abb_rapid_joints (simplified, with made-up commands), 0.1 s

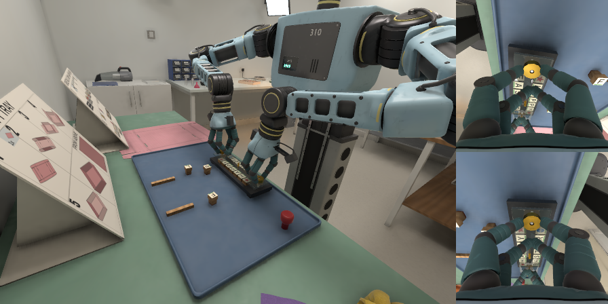R joints 67 48 -95 126 -113 70 76, 327 -82 61, -2 21 -98, -100 -7 0, 19, tips 18 -18 130, 19 18 131, -19 5 130, -19 -5 130. L joints 66 50 -95 129 -118 70 93, 327 88 61, 4 -20 -98, 98 18 0, 19, tips 20 17 130, 19 -18 130, -19 -5 130, -19 4 130. Torso joints 726. Base. Camera 671 471 374, -49 -75 -44, -85 52 6
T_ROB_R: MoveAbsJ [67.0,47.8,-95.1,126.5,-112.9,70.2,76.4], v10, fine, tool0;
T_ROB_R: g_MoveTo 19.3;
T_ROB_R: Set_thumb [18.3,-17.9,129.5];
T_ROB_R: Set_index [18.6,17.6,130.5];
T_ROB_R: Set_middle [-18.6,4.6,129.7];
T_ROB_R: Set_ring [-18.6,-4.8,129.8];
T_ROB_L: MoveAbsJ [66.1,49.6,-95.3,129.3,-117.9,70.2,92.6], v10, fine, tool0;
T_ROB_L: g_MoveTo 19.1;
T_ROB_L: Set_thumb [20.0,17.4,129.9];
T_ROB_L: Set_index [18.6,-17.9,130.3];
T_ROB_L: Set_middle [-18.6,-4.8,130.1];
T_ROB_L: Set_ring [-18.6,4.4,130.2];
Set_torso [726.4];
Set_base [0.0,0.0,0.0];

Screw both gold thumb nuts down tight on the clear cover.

T_ROB_R: MoveAbsJ [66.3,48.1,-94.6,127.2,-114.7,70.5,83.0], v30, fine, tool0;
T_ROB_R: g_MoveTo 4.3;
T_ROB_R: Set_thumb [18.8,6.6,117.3];
T_ROB_R: Set_index [18.6,-21.1,105.6];
T_ROB_R: Set_middle [-18.6,-29.7,102.2];
T_ROB_R: Set_ring [-18.6,29.5,102.3];
T_ROB_L: MoveAbsJ [66.8,49.7,-95.7,128.9,-116.1,69.9,87.0], v30, fine, tool0;
T_ROB_L: g_MoveTo 4.6;
T_ROB_L: Set_thumb [18.9,-8.2,117.0];
T_ROB_L: Set_index [19.6,20.1,105.3];
T_ROB_L: Set_middle [-18.6,29.1,102.4];
T_ROB_L: Set_ring [-18.6,-29.9,101.5];
Set_base [-0.1,-0.1,0.0];
